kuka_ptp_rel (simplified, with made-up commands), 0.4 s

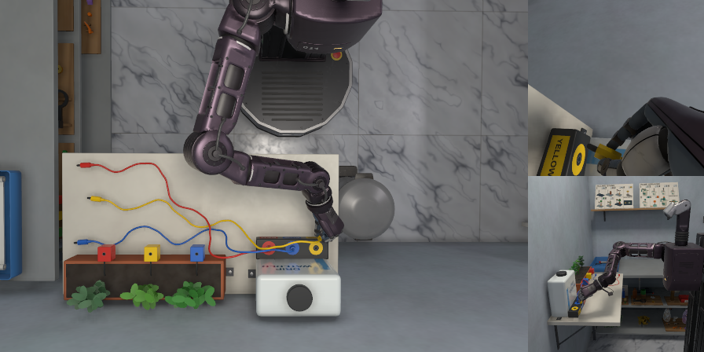R joints 93 22 -116 105 14 -56 52, 580 18 95, 65 -26 -72, 52 84 16, 4, tips 14 27 104, 14 50 106, 5 38 53, -9 36 47, -18 35 43. Torso joints 665. Base. Camera 399 -160 1207, 2 2 -100, 0 100 2

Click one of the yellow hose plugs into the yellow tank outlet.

PTP_REL {A1 0.50, A2 -2.11, A3 -4.41, A4 -4.78, A5 -6.62, A6 3.36, A7 -7.60}
GRIP(0.0)
